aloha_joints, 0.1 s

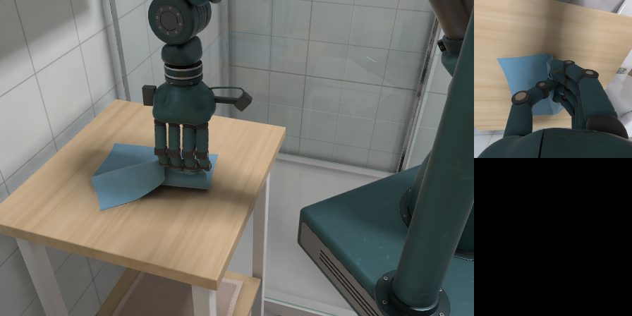R joints -41 29 125 -6 27 -100, 332 314 65, -8 5 -100, -80 59 9, 0, tips 0 -4 141, 35 4 144, 12 9 146, -12 9 146, -35 4 144. Camera -292 533 543, 72 -36 -59, -45 -89 -1
[-0.721, 0.502, 2.186, -0.100, 0.474, -1.744, 0.00, 0.000, -0.004, 0.141, 0.035, 0.004, 0.144, 0.012, 0.009, 0.146, -0.012, 0.009, 0.146, -0.035, 0.004, 0.144]

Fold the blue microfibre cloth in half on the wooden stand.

[-0.598, 0.539, 2.157, -0.168, 0.497, -1.835, 0.00, 0.000, 0.002, 0.138, 0.035, 0.004, 0.144, 0.012, 0.004, 0.144, -0.012, 0.003, 0.144, -0.035, 0.004, 0.144]
